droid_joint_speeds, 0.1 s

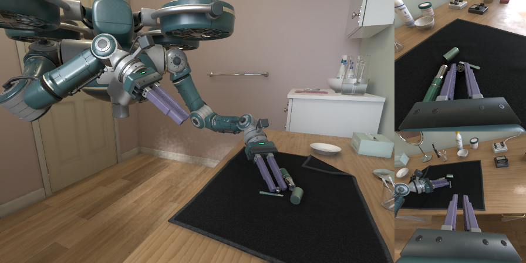R joints 59 6 -57 108 -139 78 44, 377 128 205, 45 63 -63, 66 -71 -24, 13. L joints -2 25 22 90 -123 48 -40, 431 369 19, 84 -12 -53, -14 -99 0, 20. Torso joints 480. Camera 829 5 291, -91 33 -25, 33 94 0

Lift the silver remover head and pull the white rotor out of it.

[-0.03, -0.08, -0.01, -0.20, -0.07, -0.11, 0.02, 0.84, -0.07, 0.12, 0.01, 0.37, -0.08, 0.19, 0.12, 0.82, 0.000]
